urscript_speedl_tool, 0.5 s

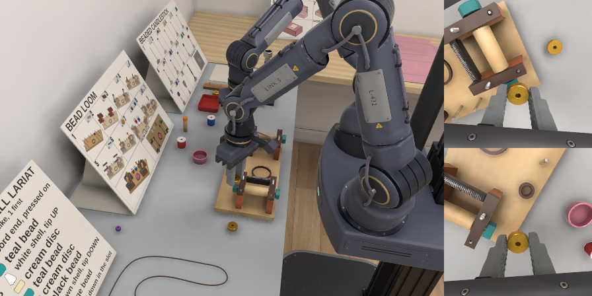R 73 702 1016, -1 100 0, -92 -1 -39, 26. L 63 701 775, 0 100 1, -65 0 -76, 26. Base. Camera 813, 3 62 79, 100 -4 0

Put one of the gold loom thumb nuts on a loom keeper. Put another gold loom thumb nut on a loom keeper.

speedl(in_tool([0.086, -0.114, -0.012, 0.00, 0.00, -1.61]), a=5) # right
rq_move(252) # right
speedl(in_tool([-0.003, -0.075, -0.005, -0.01, 0.00, -0.62]), a=5) # left
rq_move(252) # left
set_base([0.000, 0.000, 0.000])
